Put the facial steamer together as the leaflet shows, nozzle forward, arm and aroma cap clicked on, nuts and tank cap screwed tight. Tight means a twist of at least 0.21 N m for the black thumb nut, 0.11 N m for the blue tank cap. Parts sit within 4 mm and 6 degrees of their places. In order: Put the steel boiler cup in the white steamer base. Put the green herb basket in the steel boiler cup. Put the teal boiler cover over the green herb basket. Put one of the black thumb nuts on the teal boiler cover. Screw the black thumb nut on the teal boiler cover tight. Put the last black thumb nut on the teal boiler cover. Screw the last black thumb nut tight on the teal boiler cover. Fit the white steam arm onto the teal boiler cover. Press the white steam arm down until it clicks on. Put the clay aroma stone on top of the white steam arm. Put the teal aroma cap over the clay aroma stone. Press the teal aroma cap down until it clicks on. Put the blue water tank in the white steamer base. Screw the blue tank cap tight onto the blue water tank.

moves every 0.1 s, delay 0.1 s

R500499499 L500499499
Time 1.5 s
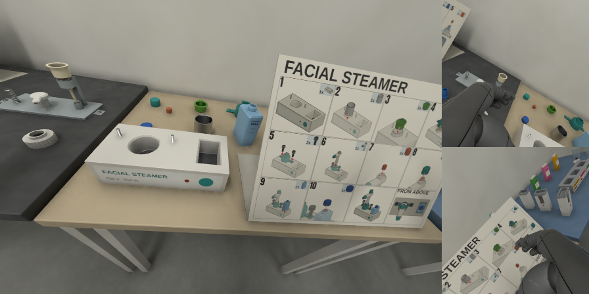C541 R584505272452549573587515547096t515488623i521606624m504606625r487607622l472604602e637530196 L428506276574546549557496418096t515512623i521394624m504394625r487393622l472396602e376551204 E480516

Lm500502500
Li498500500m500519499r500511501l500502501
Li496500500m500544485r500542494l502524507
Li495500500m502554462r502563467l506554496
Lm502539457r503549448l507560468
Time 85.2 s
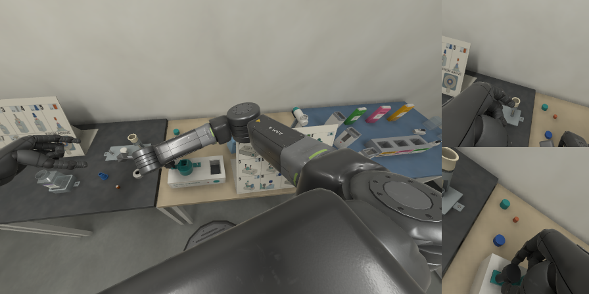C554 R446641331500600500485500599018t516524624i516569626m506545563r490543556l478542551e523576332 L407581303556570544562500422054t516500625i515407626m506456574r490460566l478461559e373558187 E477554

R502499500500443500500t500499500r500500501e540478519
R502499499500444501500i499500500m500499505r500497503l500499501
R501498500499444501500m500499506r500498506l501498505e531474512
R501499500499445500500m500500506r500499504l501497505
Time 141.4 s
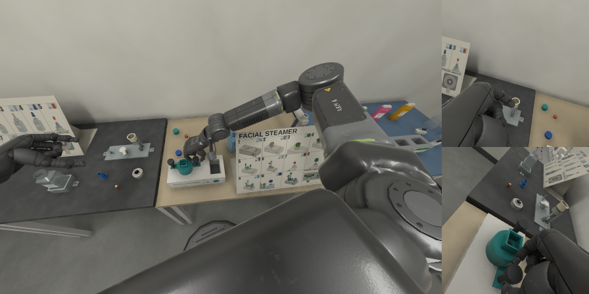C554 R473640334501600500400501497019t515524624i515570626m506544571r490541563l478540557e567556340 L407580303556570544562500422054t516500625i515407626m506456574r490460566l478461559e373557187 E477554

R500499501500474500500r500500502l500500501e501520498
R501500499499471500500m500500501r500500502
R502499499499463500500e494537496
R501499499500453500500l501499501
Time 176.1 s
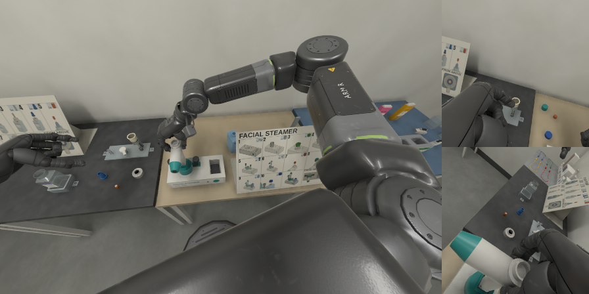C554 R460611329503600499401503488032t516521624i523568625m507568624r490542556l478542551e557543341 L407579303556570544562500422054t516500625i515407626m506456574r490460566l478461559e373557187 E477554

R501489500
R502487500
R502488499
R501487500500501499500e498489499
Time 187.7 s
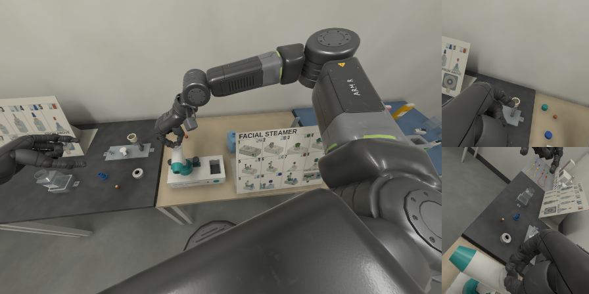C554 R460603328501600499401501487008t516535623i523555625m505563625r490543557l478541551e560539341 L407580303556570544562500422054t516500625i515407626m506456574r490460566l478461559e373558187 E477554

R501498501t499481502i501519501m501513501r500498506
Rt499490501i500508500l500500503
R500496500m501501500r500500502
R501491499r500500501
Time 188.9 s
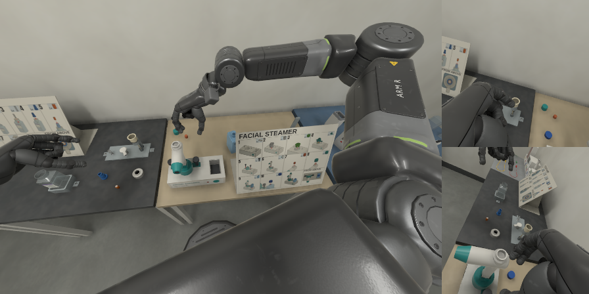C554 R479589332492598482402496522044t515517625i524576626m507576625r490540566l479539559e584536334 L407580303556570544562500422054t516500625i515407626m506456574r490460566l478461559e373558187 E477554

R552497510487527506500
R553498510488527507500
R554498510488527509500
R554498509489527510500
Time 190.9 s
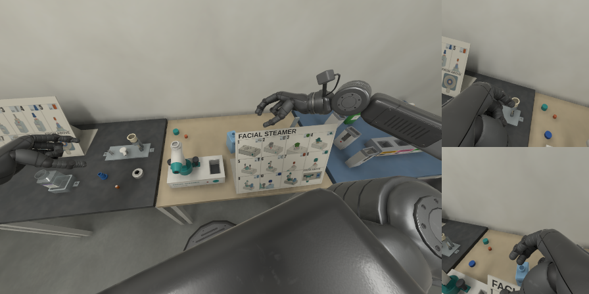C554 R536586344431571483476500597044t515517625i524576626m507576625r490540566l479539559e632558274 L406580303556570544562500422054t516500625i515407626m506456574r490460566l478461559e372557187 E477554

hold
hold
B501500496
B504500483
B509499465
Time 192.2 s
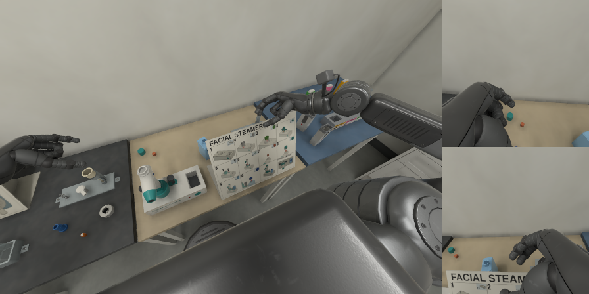C554 R536586344431571483476500597044t515517625i524576626m507576625r490540566l479539559e631558274 L406580303556570544562500422054t516500625i515407626m506456574r490460566l478461559e373557185 E477554

hold
hold
hold
hold
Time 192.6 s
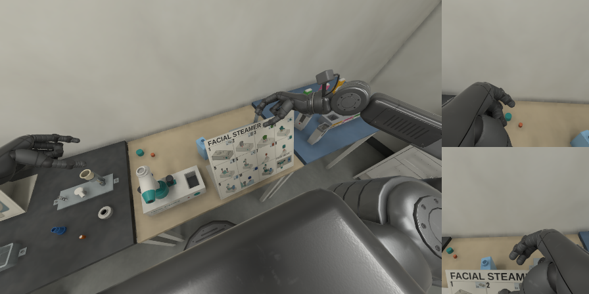C554 R536586344431571483476500597044t515517625i524576626m507576625r490540566l479539559e632558274 L406580303556570544562500422054t516500625i515407626m506456574r490460566l478461559e372557188 E477554

hold
L502485504500493499500t500495500i500505500
L505469506501486499500t500490500i500510500
L508459507502482499500t500489500i500511500e497540544
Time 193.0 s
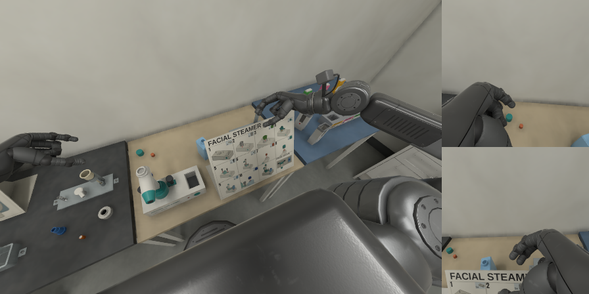C554 R536586344431571483476500597044t515517625i524576626m507576625r490540566l479539559e632558274 L407576304554570548567500426050t516498625i515410626m506456574r490460566l478461559e372560189 E477554

L509458508501481499500t500490500i500511500
L509460510499482500500t500490500i500509500
L509464511496484502500i500505500
L509468512493485503500t500498500i500503500
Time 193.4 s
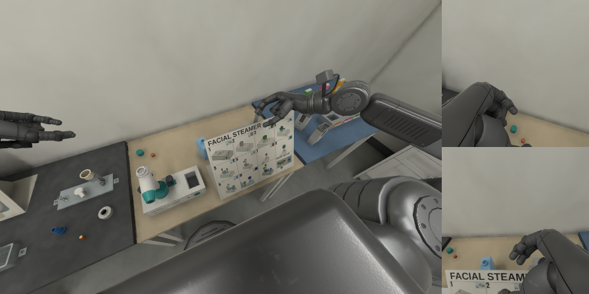C554 R536586344431571483476500597044t515517625i524576626m507576625r490540566l479539559e632558274 L410558308538570560585499447028t516483625i515424626m506456574r490460566l478461559e370571218 E477554

L509469512491486504500t500502500
L509476512488490506500t500494499i501509499m500500499r500500499l501500500e509462560
L509482512485493508500t500498500i500501500m500500501r501500500e506444538
Re500501500 L508486513483494508500m500500501r500500501e505429521
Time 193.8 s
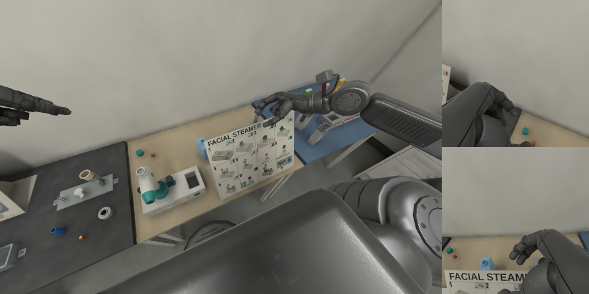C554 R536586344431571483476500597044t515517625i524576626m507576625r490540566l479539559e632558273 L413550312525580555592499460023t516481624i516429625m506456573r490460566l479461559e372562240 E477554

L507490515479495509500t499501500i499496500r500500501e509425515
L507499518475497510500e518428517
L506515522475499510500e522448521
L504530526479501508500e521467521
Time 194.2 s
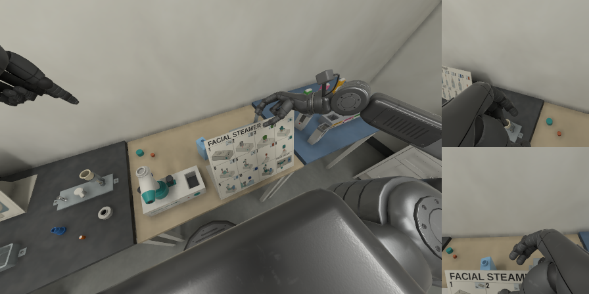C554 R536586344431571483476500597044t515517625i524576626m507576625r490540566l479539559e632558274 L416548318511595528594499466025t515481624i515425625m506456575r490460567l479461559e376534249 E477554

L499543524488503504500e511484510
L494550520497504500500e501499501
L491554516504504497500e492517496
L491554514507504496500e489529496
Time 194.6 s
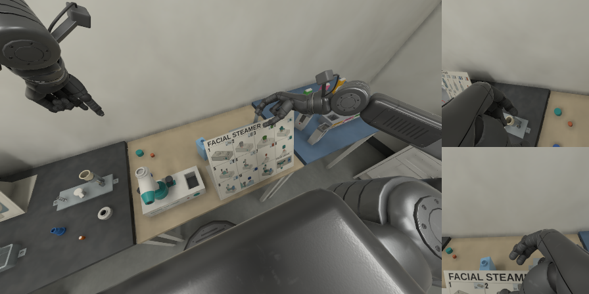C554 R536586344431571483476500597044t515517625i524576626m507576625r490540566l479539559e631558273 L415566326507599513593498463025t515481624i515425625m506456575r490460567l479461559e381525253 E477554

L492554514508504496500
L493554514508504496500
L493554515508505496500
L492554515508505496500
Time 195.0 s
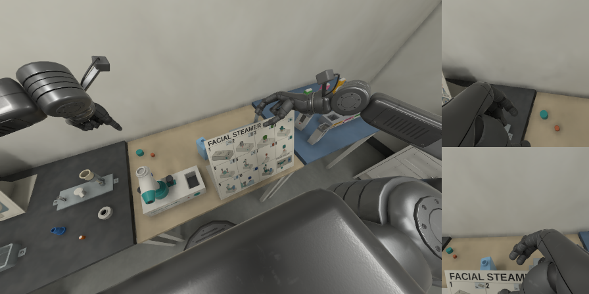C554 R536586344431571483476500597044t515517625i524576626m507576625r490540566l479539559e632558274 L413588333514596523590497457025t515481624i515425625m506456575r490460567l479461559e377537252 E477554

L492553515508504496500
L492554514508504496500
L492554514508504496500e499531496
L492554515508504496500e500530496
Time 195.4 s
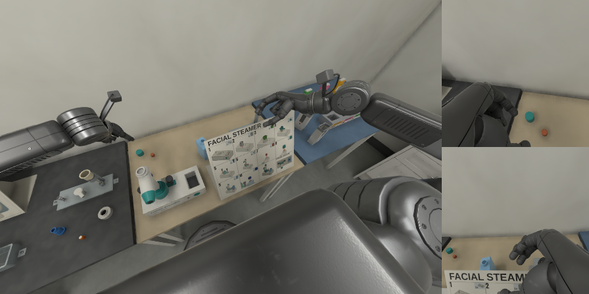C554 R536586344431571483476500597044t515517625i524576626m507576625r490540566l479539559e632558273 L410613340521592532587498451025t515481624i515425625m506456575r490460567l479461559e375555250 E477554

L492554515508504496500e503530499
L492555515508504496500e504533498
L492553515508504496500e507533500
L492552515508504496500e509533502
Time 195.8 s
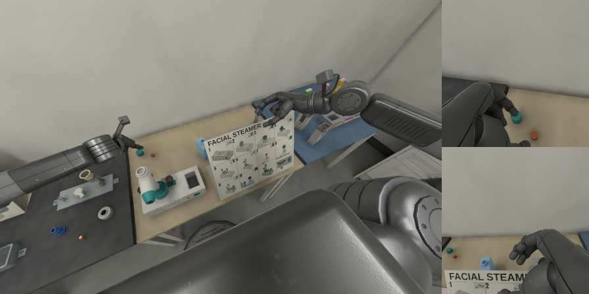C554 R536586344431571483476500597044t515517625i524576626m507576625r490540566l479539559e632558273 L407632346527588539584498446025t515481624i515425625m506456575r490460567l479461559e376564249 E477554

L492552515508504496500e512534503
L493549514507503496500e514534503
L494537511506502497500e513528503
L496527508504502498500
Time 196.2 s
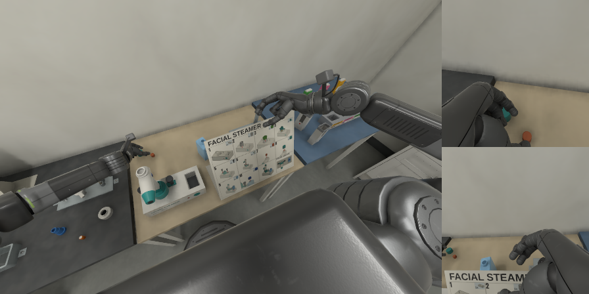C554 R536586344431571483476500597044t515517625i524576626m507576625r490540566l479539559e632558273 L405653352534582546581499441025t515481624i515425625m506456575r490460567l479461559e381577251 E477554

L497514504
L498504502501500499500
hold
hold
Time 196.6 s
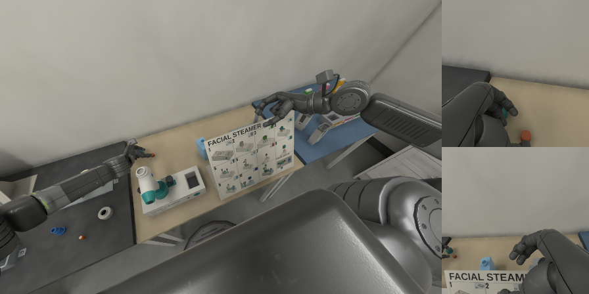C554 R536586344431571483476500597044t515517625i524576626m507576625r490540566l479539559e632558273 L404658354536580547580499440025t515481624i515425625m506456575r490460567l479461559e384583251 E477554

hold
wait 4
L502510501t500495500i500505500
L505521503
L506525505t500495500i500505500
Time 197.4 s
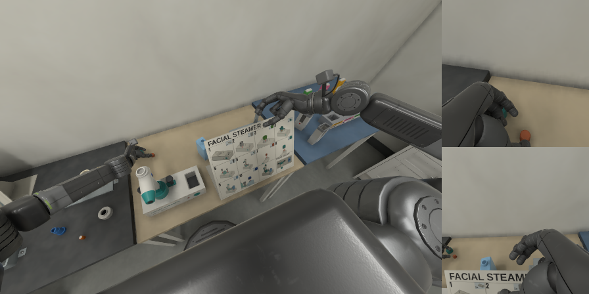C554 R536586344431571483476500597044t515517625i524576626m507576625r490540566l479539559e632558274 L405661355536580547580499440022t515479624i515428625m506456575r490460567l479461559e384583252 E477554

L505519506t500496500i500505500
L502510504t500496500i500505500
L501504501t500496500i500505500
Lt500496500i500505500
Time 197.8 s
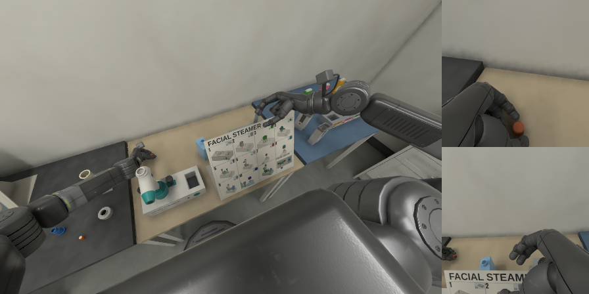C554 R536586344431571483476500597044t515517625i524576626m507576625r490540566l479539559e631558273 L407668357536580547580499440014t515473624i515434625m506456574r490460567l479461559e389589254 E477554

Lt500496500i500505500
Lt500496500i500505500
Lt500496500i501505500
Lt500498499i500503499r500500499
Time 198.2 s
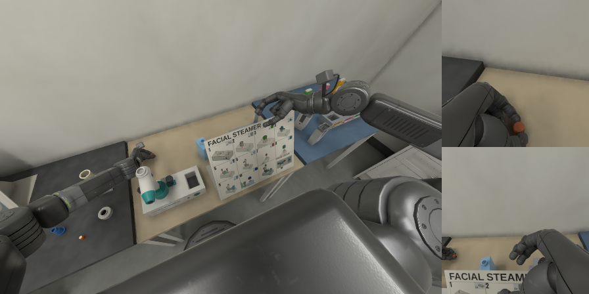C554 R536586344431571483476500597044t515517625i524576626m507576625r490540566l479539559e631558273 L407668357536580547580499440007t515470625i515439626m506456575r490460567l479461559e389590254 E477554

Lt500493497i501508497m500500498r500500498l500500499
Lt501488496i502512496m500500497r500500497l500500497
Lt501487496m500500497r500500497
Li502511496m500500497r500500497l501500497
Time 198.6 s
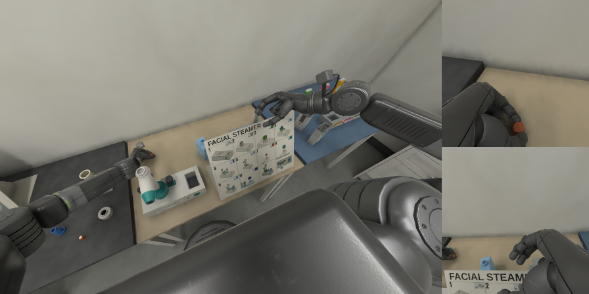C554 R536586344431571483476500597044t515517625i524576626m507576625r490540566l479539559e631558273 L407668357536580547580499440006t515469624i516440625m506456572r490460564l479461557e389590254 E477554

Lm500500497r500500497
Lm500500497r500500497l501499498
L500490498m500500497r500500497l500500498
L501474496500501500500e487483497
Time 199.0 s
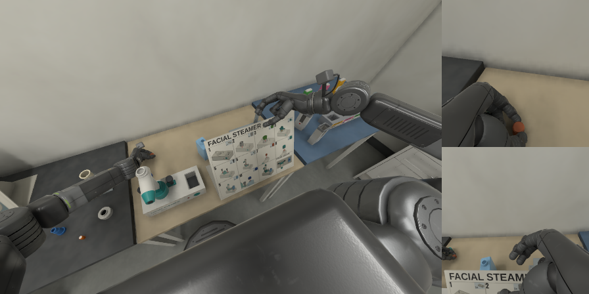C554 R536586344431571483476500597044t515517625i524576626m507576625r490540566l479539559e631558273 L407667356536580547580499440006t515469624i516440625m506456569r490460560l479460554e389590254 E477554

L503460489500505500500t502488497m500500497r500499497l500500498e478471491
L509454478500510500500e472466482
L513455469500514500500m500500497e472466475
L516455466500515500500m500500497r499499499l500499499e474465473
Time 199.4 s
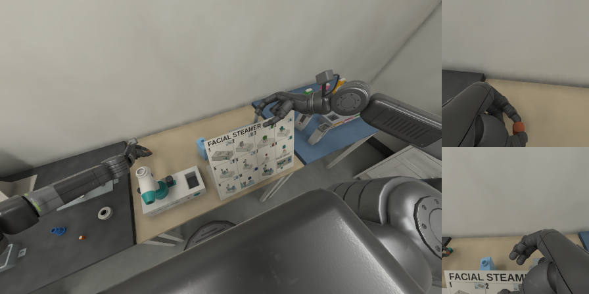C554 R536586344431571483476500597044t515517625i524576626m507576625r490540566l479539559e632558273 L410652350539581544575500434006t515468624i516440625m507456566r490459557l479460552e382580250 E477554

L517454466500516499500e477463472
L517454466500516499500e481464473
L516454466500516499500m500499499r500499499l500499499e484461474
L517454466500516500500
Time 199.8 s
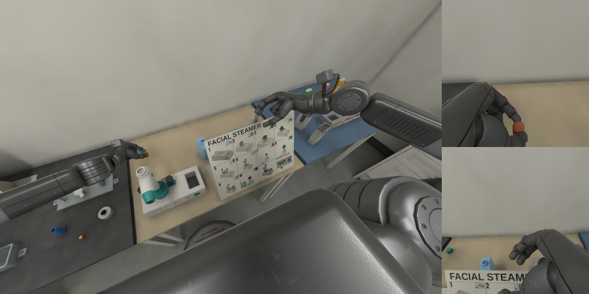C554 R536586344431571483476500597044t515517625i524576626m507576625r490540566l479539559e632558274 L417633337548580535559500419006t515468624i516440625m507456563r490459557l478459551e372566239 E477554

L517455466500515500500
L517454467500515500500
L517454466499516499500
L516454467499516499500
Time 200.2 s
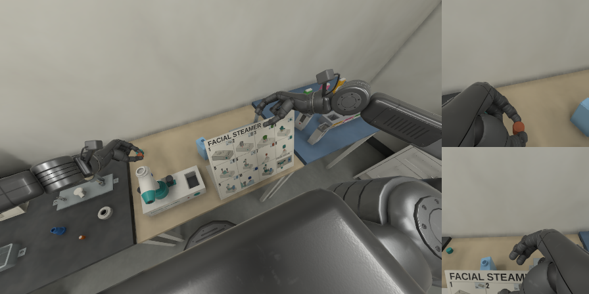C554 R536586344431571483476500597044t515517625i524576626m507576625r490540566l479539559e632558274 L424615323554581525541501409006t515468624i516440625m507455562r490458556l478458551e368551228 E477554

L516454468500516500500e499473470
L516456469500515500500e500485470
L514470473499513500500e499498475
L510492482500509499500
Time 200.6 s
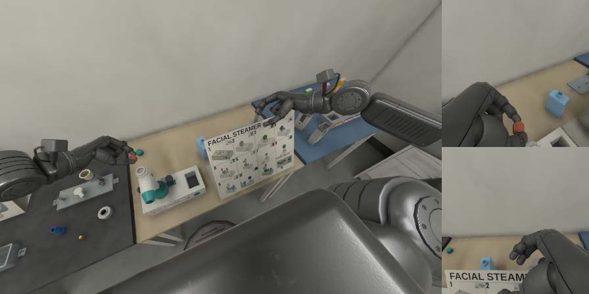C554 R536586344431571483476500597044t515517625i524576626m507576625r490540566l479539559e631558274 L432597309558581513521500402006t515468624i516440625m507455562r490458556l478458551e368540216 E477554

L504508492500505499500
L501508498
hold
hold
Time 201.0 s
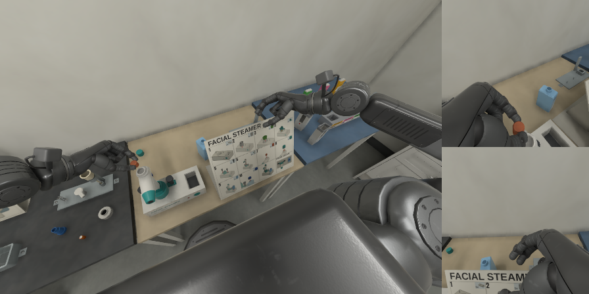C554 R536586344431571483476500597044t515517625i524576626m507576625r490540566l479539559e632558274 L434598305559580509515500401006t515468624i516440625m507455562r490458556l478458551e368542212 E477554

hold
hold
hold
L499500501
hold
L499500501
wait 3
L503501497499500501500
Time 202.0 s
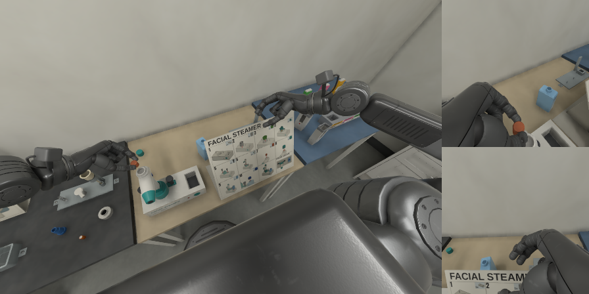C554 R536586344431571483476500597044t515517625i524576626m507576625r490540566l479539559e632558274 L434599306559580509515500401006t515468624i516440625m507455562r490458556l478458551e367542213 E477554

L507502493498500502500
L509503492498500502500
L507503494498500502500
L504505496
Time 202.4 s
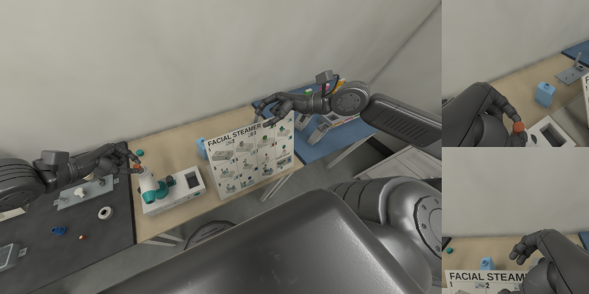C554 R536586344431571483476500597044t515517625i524576626m507576625r490540566l479539559e631558274 L437600303557582507516498401006t515468624i516440625m507455562r490458556l478458551e367543213 E477554

L501508499
L499510500
L499508500
L499504500
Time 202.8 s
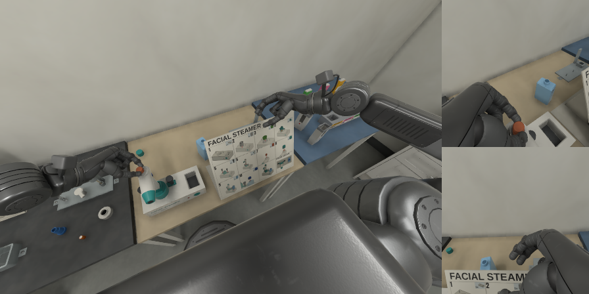C554 R536586344431571483476500597044t515517625i524576626m507576625r490540566l479539559e632558274 L437603302556582507515497401006t515468624i516440625m507455562r490458556l478458551e367544214 E477554

hold
hold
Lt501494498i500506498
L499501500500501500500t500500499i500501500
L498499500t500501500i500499500
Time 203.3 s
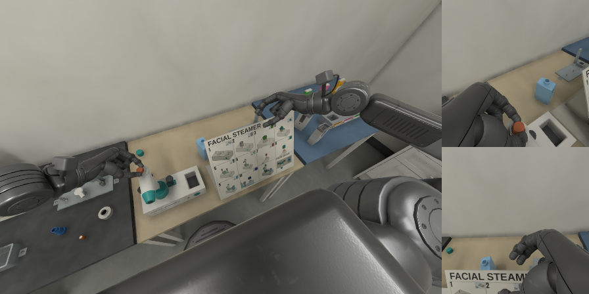C554 R536586344431571483476500597044t515517625i524576626m507576625r490540566l479539559e631558274 L437603302556582507515498401006t515469624i516440625m507455562r490458556l478458551e367544214 E477554

L496494501499499500500t500501500i500498500
L489482503499498501500t500502500i500498500
L481472508500498502500t500502500i500497500
L473476521500495507500t500508500i500491500m500501504r500500503l500501503
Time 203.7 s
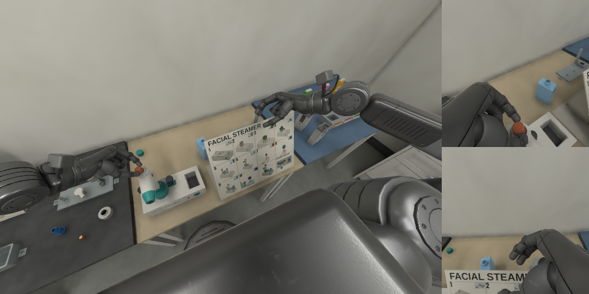C554 R536586344431571483476500597044t515517625i524576626m507576625r490540566l479539559e632558274 L435601303556583507516497401010t515471624i516438625m507455562r490458556l478458551e367543213 E477554

L469488536499491511500t500513500i499486500r500501504e503482524
L469503545498489513500t500516500i499483500m500500506r500502507l501502506
L469515546497489513500m500500506l500501503
L473529540497490511500m500500506r500500504
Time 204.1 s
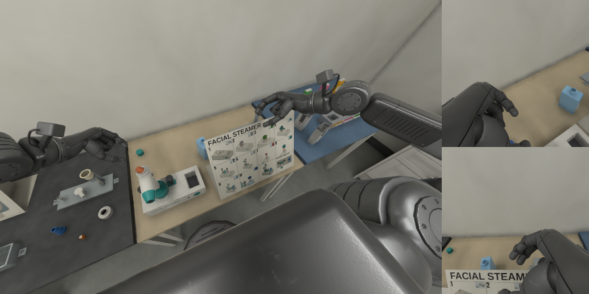C554 R536586344431571483476500597044t515517625i524576626m507576625r490540566l479539559e632558274 L423595315544589511527499404029t515484624i515423625m507456567r490459561l478460554e368536220 E477554

L476538535497491509500m500501505r500500502l500500502
L478544531497492508500r500500502e509510541
L479545530496492508500r500500502
L479546530496493508500l501500501
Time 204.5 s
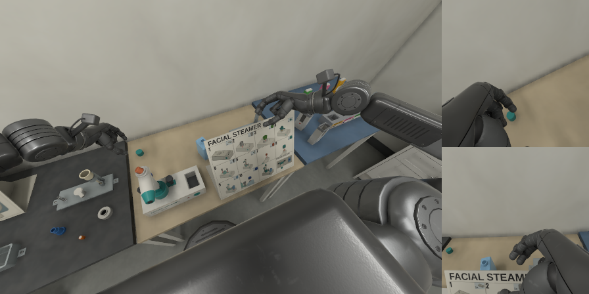C554 R536586344431571483476500597044t515517625i524576626m507576625r490540566l479539559e632558274 L412609330530595511539498408038t515490624i515418625m507457574r490460565l478460558e371538236 E477554

L479547530496493508500l501500501
Re500500500 L480547530497492508500e517522539
L480548530497492509500l500501501e521523540
L479547529496492509500
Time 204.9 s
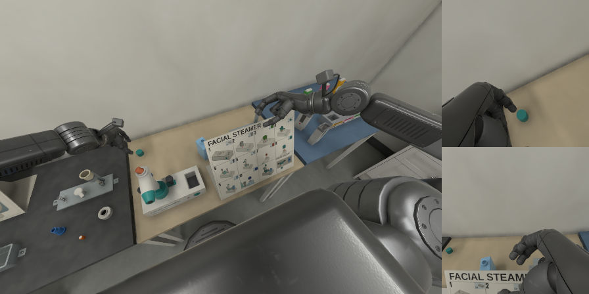C554 R536586344431571483476500597044t515517625i524576626m507576625r490540566l479539559e632558273 L402630344517598507550498413038t515490624i515417625m507457574r490460566l479460559e379548256 E477554

L479546529496493508500
L480545529497493508500
L481544527497493508500
L485535521497494506500e532529527
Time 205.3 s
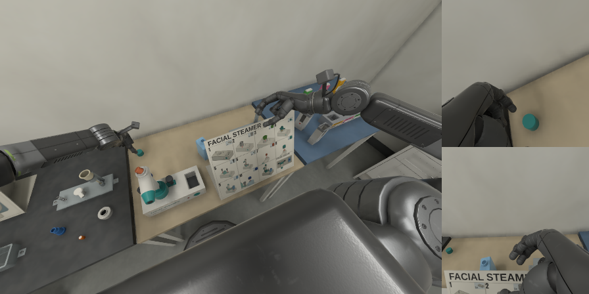C554 R536586344431571483476500597044t515517625i524576626m507576625r490540566l479539559e632558273 L393648356505600502558499419038t515490624i515417625m507457574r490460566l479461560e390560270 E477554

L489526515498496504500e526522518
L493513508e515513510
L497506501500499501500
hold
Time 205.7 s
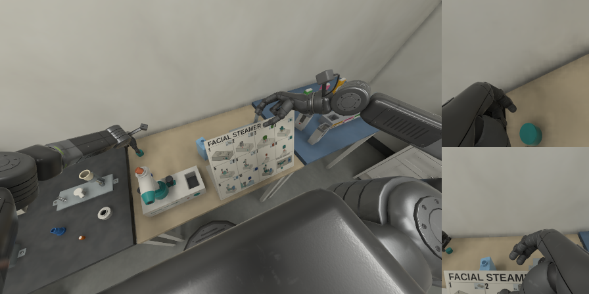C554 R536586344431571483476500597044t515517625i524576626m507576625r490540566l479539559e631558273 L389658361501600499562499422038t515490624i515417625m507457574r490460566l479461560e397566275 E477554

hold
hold
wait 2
L500499498
hold
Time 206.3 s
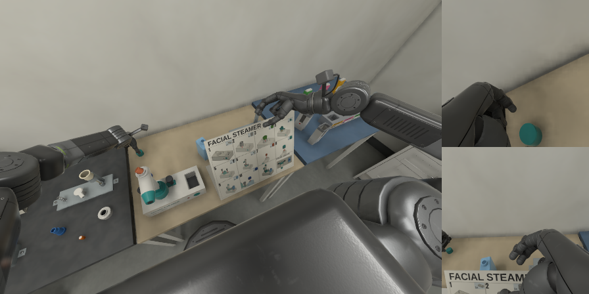C554 R536586344431571483476500597044t515517625i524576626m507576625r490540566l479539559e631558273 L389658361500600500562499422038t515490624i515417625m507457574r490460566l479461560e397567275 E477554

hold
hold
L500509497t500496500i500503500
L501519496t500494500i500505500
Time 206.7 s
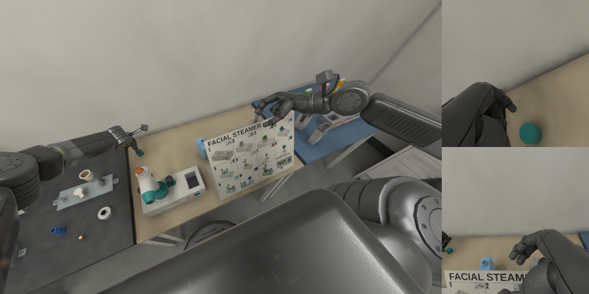C554 R536586344431571483476500597044t515517625i524576626m507576625r490540566l479539559e631558273 L389658361500600500562500422038t515490624i515418625m507457574r490460566l479461560e397566275 E477554

L501524496i500505500
L500518499t500496500i500505500
L500511499t500497500i500505500
Lt500497500i500505500
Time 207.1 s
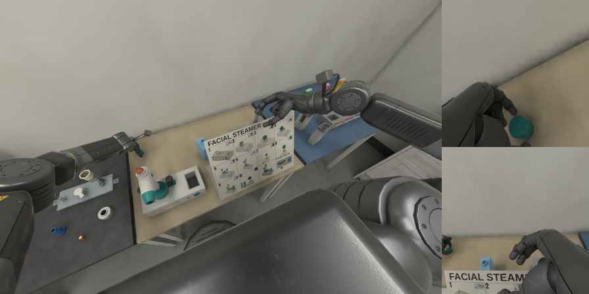C554 R536586344431571483476500597044t515517625i524576626m507576625r490540566l479539559e631558273 L390667360500600499562499422027t515483624i515425625m507457574r490460566l479461560e400573276 E477554

Lt500497500i500505500
Lt500497500i500504500
Lt500496500i500504500
Li500504500
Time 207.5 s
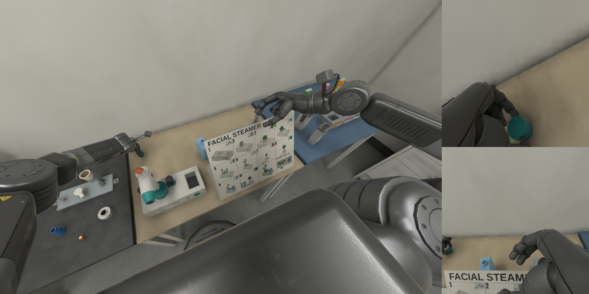C554 R536586344431571483476500597044t515517625i524576626m507576625r490540566l479539559e631558273 L390667360500600500562499422022t515480624i515430625m507457574r490460566l479461560e400573276 E477554

Lt500497500i500504500
Lt500500501i500502500
Lt501488498i502512497m500500499r500500499l500499499
Lt502473492i504525491m500500497r500500497l501500497
Lt504463485i506534484l501499497
